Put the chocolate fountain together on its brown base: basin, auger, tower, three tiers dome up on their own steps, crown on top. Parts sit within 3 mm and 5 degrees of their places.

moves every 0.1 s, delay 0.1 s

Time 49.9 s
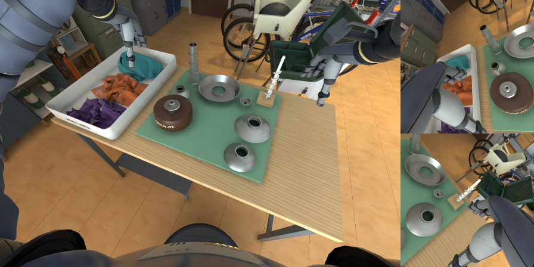C554 R575571340500600500504500600096t515488623i521606624m504606625r487607622l472604602e619498252 L454562365500600500495500400096t515512623i521394624m504394625r487393622l472396602e392552303

hold
B500500503
B500500512
B500500524
L498500500 B500500536
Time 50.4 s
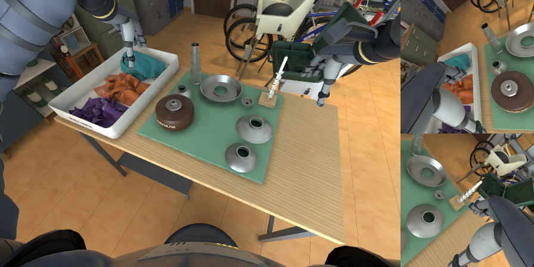C554 R575571340500600500504500600096t515488623i521606624m504606625r487607622l472604602e619498251 L454562365500600500495500400096t515512623i521394624m504394625r487393622l472396602e392552304

R497499501 L497500500 B500500547
B500500556
L498500499 B500500563
B500500569
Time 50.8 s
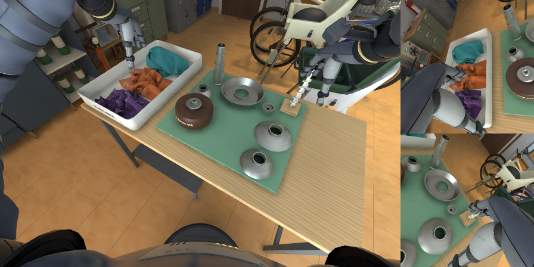C554 R574571340500600500504500600096t515488623i521606624m504606625r487607622l472604602e619498250 L454562365500600500495500400096t515512623i521394624m504394625r487393622l472396602e394552306

B500500574
R499500500 B500500577
B500500578
L499500500 B500500577
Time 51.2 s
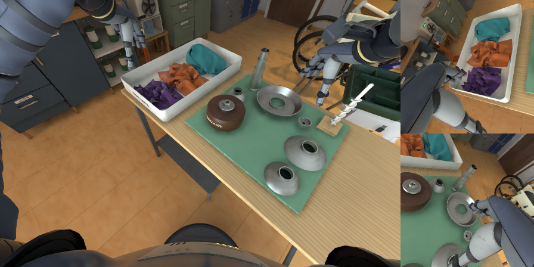C554 R574571340500600500504500600096t515488623i521606624m504606625r487607622l472604602e619497249 L454562365500600500495500400096t515512623i521394624m504394625r487393622l472396602e394552306

B500500573
B500500568
B500500562
R501500499 B500500554
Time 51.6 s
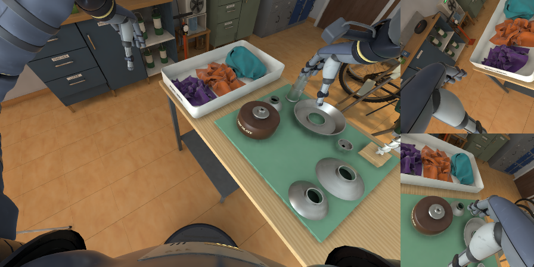C554 R574571340500600500504500600096t515488623i521606624m504606625r487607622l472604602e618497253 L454562365500600500495500400096t515512623i521394624m504394625r487393622l472396602e392552303

L502500500 B500500545
R501500499 B500500534
R502500499 B500500523
B500500511
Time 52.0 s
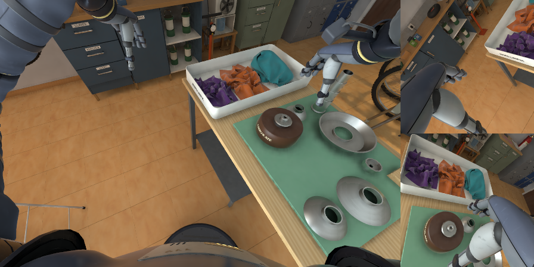C554 R575571340500600500504500600096t515488623i521606624m504606625r487607622l472604602e619498253 L454563365500600500495500400096t515512623i521394624m504394625r487393622l472396602e392552303

R502500499 L502499500 B505500502
B518500499
B533500499
B546500500
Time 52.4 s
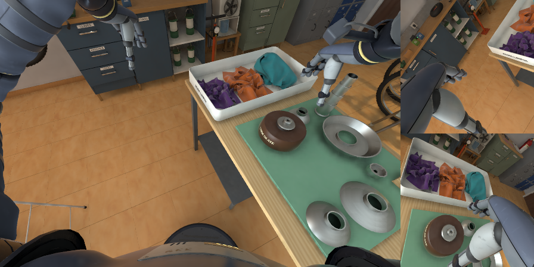C554 R575570340500600501504499600096t515488623i521606624m504606625r487607622l472604602e619498255 L454561365500600501495501400096t515512623i521394624m504394625r487393622l472396602e392552306

B554500500
B557500500
B554500500
B547500501
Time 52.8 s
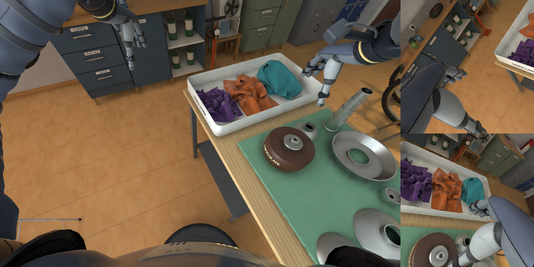C554 R575571339500600500504500600096t515488623i521606624m504606625r487607622l472604602e619498251 L454563365500600500495500400096t515512623i521394624m504394625r487393622l472396602e392552302

B536500501
B521500500
B507500498
B500500492
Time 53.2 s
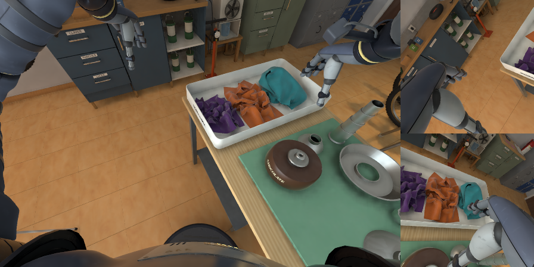C554 R575571339500600499504501600096t515488623i521606624m504606625r487607622l472604602e619498251 L454563365500600500495500400096t515512623i521394624m504394625r487393622l472396602e392552302

B499500481
L502499498 B500500468
R502502502 B500500458
R503502502 B500500449
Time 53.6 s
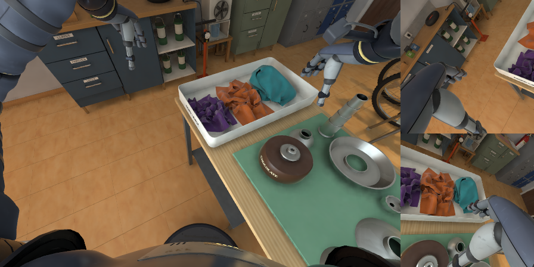C554 R575571340500600500504500600096t515488623i521606624m504606625r487607622l472604602e619498252 L455562365500600500495500400096t515512623i521394624m504394625r487393622l472396602e392552303

L502500500 B500500441
L501498498 B500500434
B500500428
B500500424
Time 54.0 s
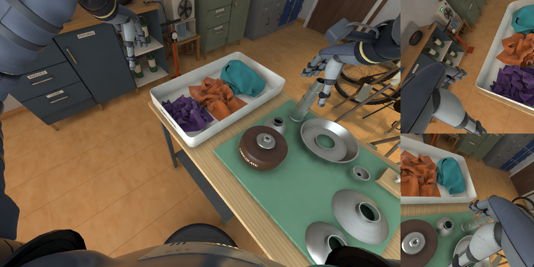C554 R575571340500600500504500600096t515488623i521606624m504606625r487607622l472604602e618498255 L455562365500600500495500400096t515512623i521394624m504394625r487393622l472396602e390552301

L501501501 B500500422
B500500422
B500500423
B500500426
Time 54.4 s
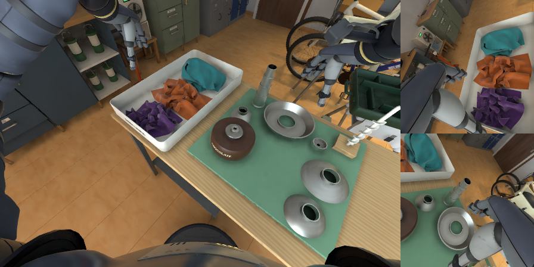C554 R575571339500600500504500600096t515488623i521606624m504606625r487607622l472604602e619498252 L455563365500600500495500400096t515512623i521394624m504394625r487393622l472396602e392552303

L499499499 B500500431
B500500437
B500500445
B500500453
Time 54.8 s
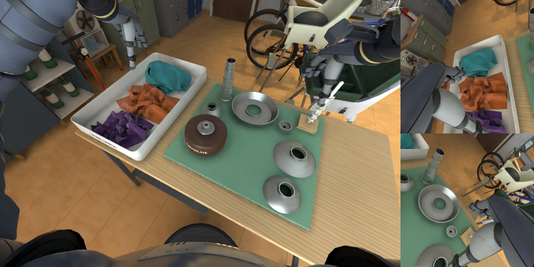C554 R575571339500600500504500600096t515488623i521606624m504606625r487607622l472604602e618498254 L455562365500600500495500400096t515512623i521394624m504394625r487393622l472396602e391552301

B500500463
L498500499 B500500474
B500500485
R497500501 L497500500
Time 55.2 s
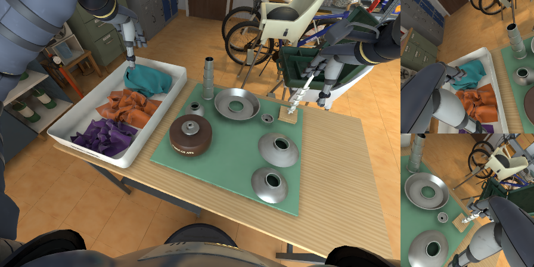C554 R575571340500600500504500600096t515488623i521606624m504606625r487607622l472604602e619498252 L455562365500600500495500400096t515512623i521394624m504394625r487393622l472396602e392552303

L498500500
hold
hold
hold
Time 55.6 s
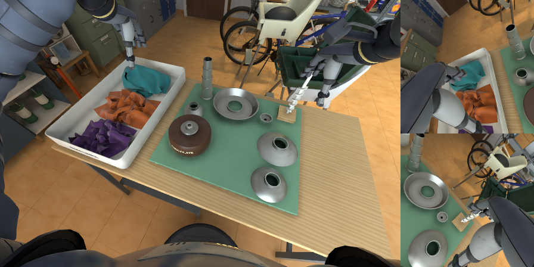C554 R575571340500600500504500600096t515488623i521606624m504606625r487607622l472604602e619498252 L454562365500600500495500400096t515512623i521394624m504394625r487393622l472396602e392552303

hold
R501499500
R504498501501501501500
R509495502502503502500
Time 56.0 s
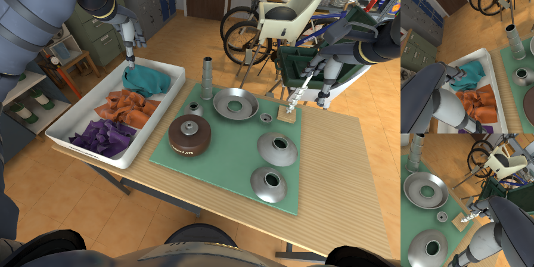C554 R575570340500600500505500600096t515488623i521606624m504606625r487607622l472604602e619498252 L454562365500600500495500400096t515512623i521394624m504394625r487393622l472396602e392552303

R516493503502505503500
R522491503503507504500
R527490503504509506500
R531489503505510507500
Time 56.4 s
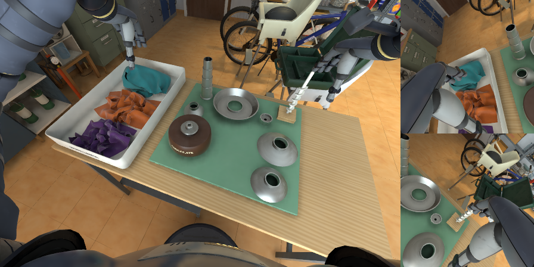C554 R584567342493600505515496599096t515488623i521606624m504606625r487607622l472604602e624503246 L454562365500600500495500400096t515512623i521394624m504394625r487393622l472396602e392552303

R535490503505511508500e515519480
R537492502505512510500e515523480
R539495501505512512500e517530480
R539500501504512513500
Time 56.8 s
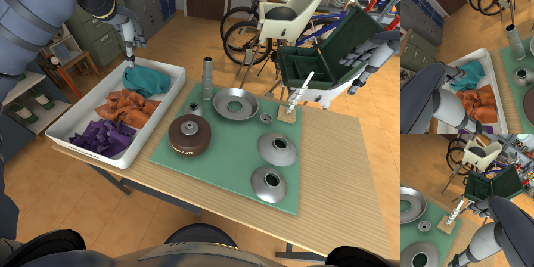C554 R600563343480597515533492594096t515488623i521606624m504606625r487607622l472604602e631514237 L454562365500600500495500400096t515512623i521394624m504394625r487393622l472396602e392552303

R537505502504511515500
R533510503504510516500
R527515505503509517500e512549495
R519520509502508518500e509552503
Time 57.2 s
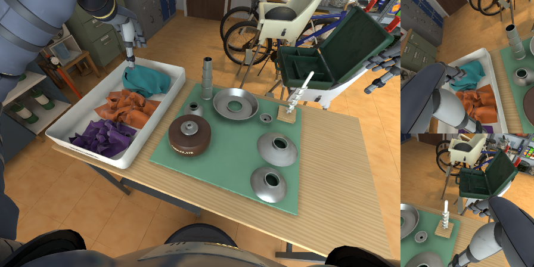C554 R613567345460588525549497587096t515488623i521606624m504606625r487607622l472604602e637533233 L454562365500600500495500400096t515512623i521394624m504394625r487393622l472396602e392552303

R509524514502505518500e507553509
R498526519501503518500e503554517
R485527525501500518500e497553527
R471525530500497517500e493547533
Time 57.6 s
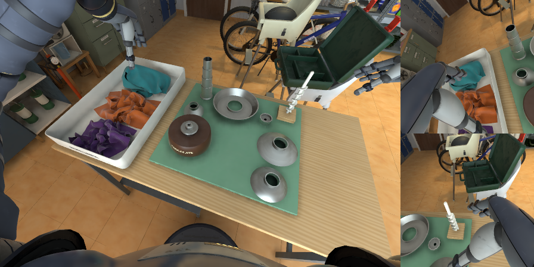C554 R612577353438573529551510585096t515488623i521606624m504606625r487607622l472604602e638557240 L454563365500600500495500400096t515512623i521394624m504394625r487393622l472396602e392552303

R460522534499495516500e488542541
R448515538499492514500e483536548
R437510538499490512500e478528552
R429502537500488510500e474520554
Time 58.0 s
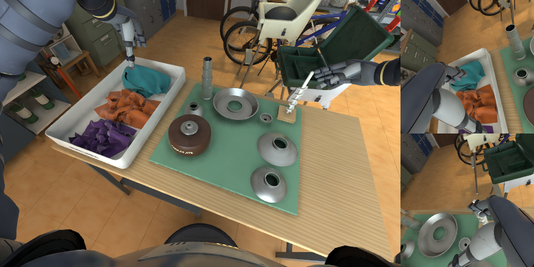C554 R593584367422560521540521589096t515488623i521606624m504606625r487607622l472604602e634570254 L454562365500600500495500400096t515512623i521394624m504394625r487393622l472396602e392552303

R422496534500487507500e470512556
R423493531499486500500e468501555
R438498527499488490500e469490551
R457504525500491480500e471482544
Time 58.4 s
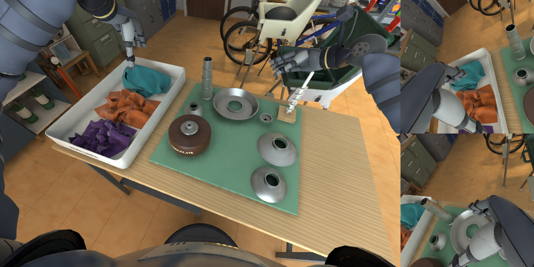C554 R558583381419559501519524595096t515488623i521606624m504606625r487607622l472604602e617574284 L454562365500600500495500400096t515512623i521394624m504394625r487393622l472396602e392552303

R472505523501493474500e472477539
R480500521501494472500e472472535
R483495519501495473500e472471530
R483492517501497475500e472470526
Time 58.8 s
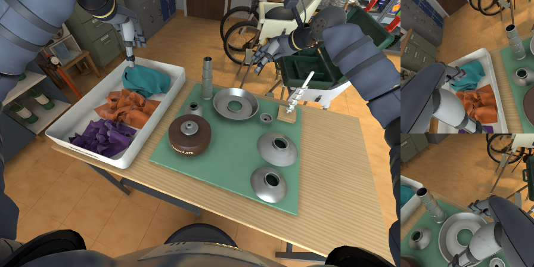C554 R548584391448585495517516597096t515488623i521606624m504606625r487607622l472604602e605562300 L454562365500600500495500400096t515512623i521394624m504394625r487393622l472396602e392552303

R484490514501499477500e471471524
R486488512501500479500e473473518
R490486510501500481500e475473515
R493484508502501483500e478475511
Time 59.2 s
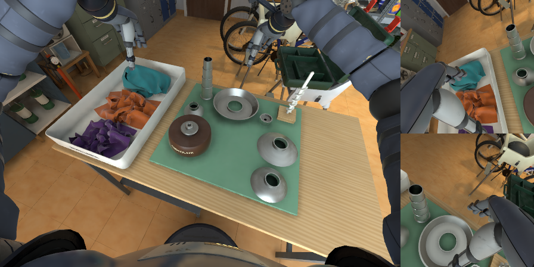C554 R544580397478597496520509598096t515488623i521606624m504606625r487607622l472604602e593550308 L454563365500600500495500400096t515512623i521394624m504394625r487393622l472396602e392552303

R496484506502502486500e481477509
R497485505502502488500
R499487504502501490500
R499491503502501493500
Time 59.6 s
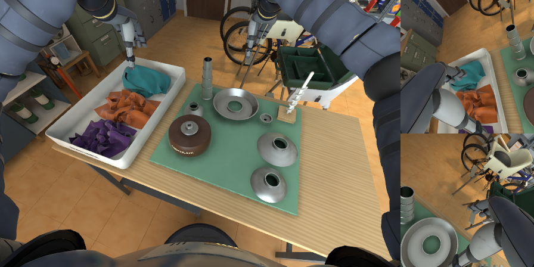C554 R543574399497600499523502597096t515488623i521606624m504606625r487607622l472604602e586542311 L454563365500600500495500400096t515512623i521394624m504394625r487393622l472396602e392552303

R500495502501501496500
hold
hold
hold
hold
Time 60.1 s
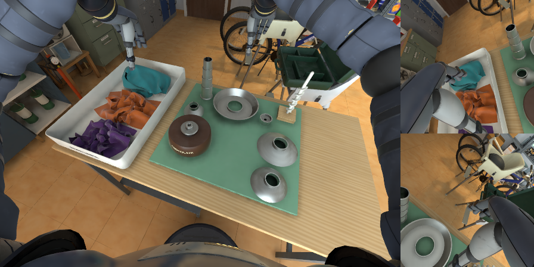C554 R543572400500600500524500597096t515488623i521606624m504606625r487607622l472604602e584541312 L454563365500600500495500400096t515512623i521394624m504394625r487393622l472396602e392552303

Ri501500500r500494501l500499500
Ri502500500m501500500r500467498l502482507
Rm502500500r502438474l505451500
Ri502500500r502444453l507437475
R500499500r503468452l505456455
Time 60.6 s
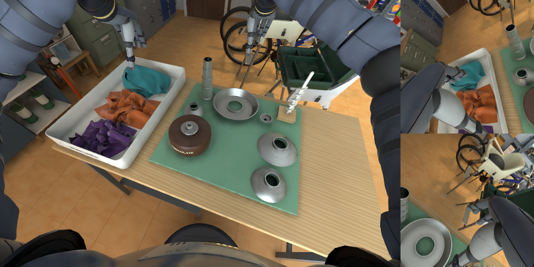C554 R543572400500600500524500597096t515488623i523605624m505606625r487556609l474569608e584541312 L454563365500600500495500400096t515512623i521394624m504394625r487393622l472396602e392552303

Rl503483458
Rr500499490l500499479
Rl501500496
R500502499500502500500t500501500i500497501r500501496l501501498
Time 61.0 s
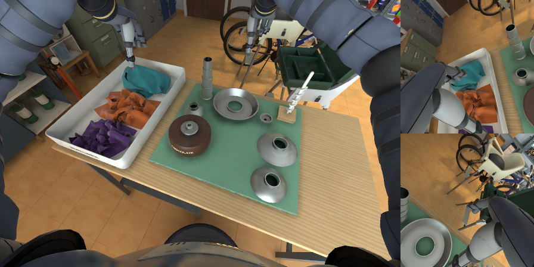C554 R543572400500600500524500597096t515488623i524605624m506606625r490539570l478538562e584541312 L454563365500600500495500400096t515512623i521394624m504394625r487393622l472396602e392552303

R500508499500505500500t500511503i499492503m500494501r500501496l501501498
R500518500500509500500t500502501i500497501m500498500
R500531500500513500500t500512503i500495502m500496501r500500498l500500499e495511502
R499543500500514500500t501524503i500490502m500490501r500500497l500500497e494516503
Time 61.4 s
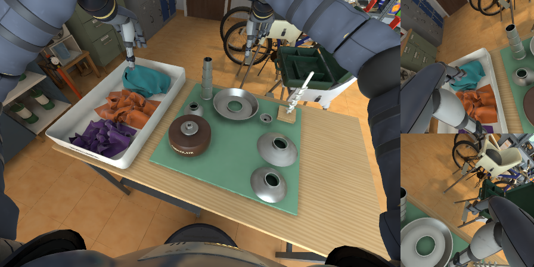C554 R543578400500600500534500594093t515493625i523599626m506603626r490540566l479539560e583544312 L454562365500600500495500400096t515512623i521394624m504394625r487393622l472396602e392552303

R500550501500512500500t500503501i500503499m500499500r500500499l500499500e494521503
R500552500500510500500t500491498r500500501l500500501
R500554499500508500500
R500553500501506500500t500491498
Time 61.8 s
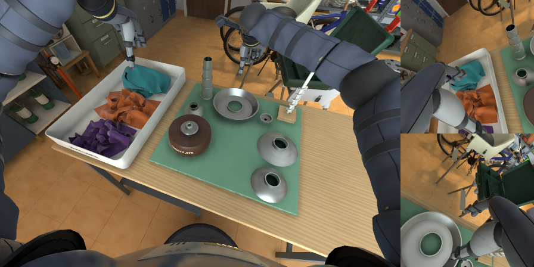C554 R543599400500600500549500587088t515497626i524600626m506601626r490540566l479539559e580554313 L454562365500600500495500400096t515512623i521394624m504394625r487393622l472396602e392552303

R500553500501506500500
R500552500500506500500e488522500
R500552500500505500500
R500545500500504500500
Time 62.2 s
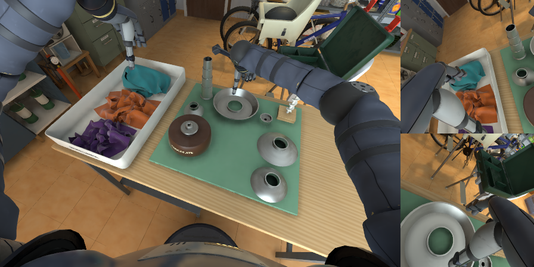C554 R543622400500600500557500582095t515492624i524602626m506602626r490540566l478539560e575565313 L454562365500600500495500400096t515512623i521394624m504394625r487393622l472396602e392552303

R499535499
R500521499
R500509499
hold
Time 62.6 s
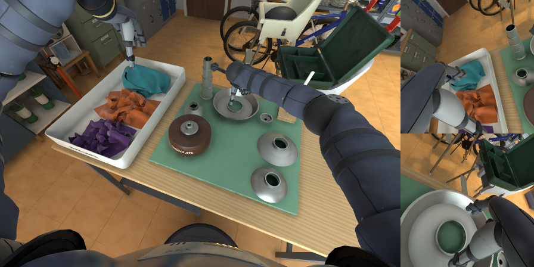C554 R543636399500600500559500581095t515492624i524602626m506602626r490540566l478539560e572570312 L454562365500600500495500400096t515512623i521394624m504394625r487393622l472396602e392552303

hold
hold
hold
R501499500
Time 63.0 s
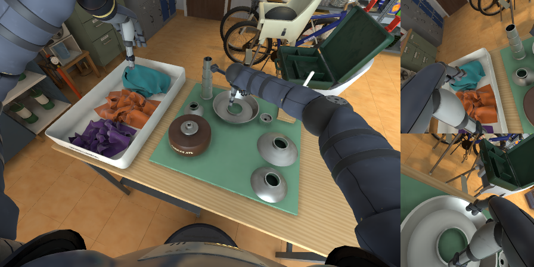C554 R543636400500600500559500581095t515492624i524602626m506602626r490540566l478539560e572570312 L454562365500600500495500400096t515512623i521394624m504394625r487393622l472396602e392552303

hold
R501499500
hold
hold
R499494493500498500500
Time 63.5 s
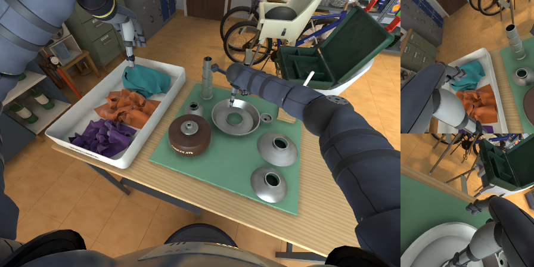C554 R543636400500600500559500581095t515492624i524602626m506602626r490540566l478539560e572570312 L454562365500600500495500400096t515512623i521394624m504394625r487393622l472396602e392552303

R498489485500496500500
R497487476500494500500
R496490469500492500500e534492490
R496499466500490500500
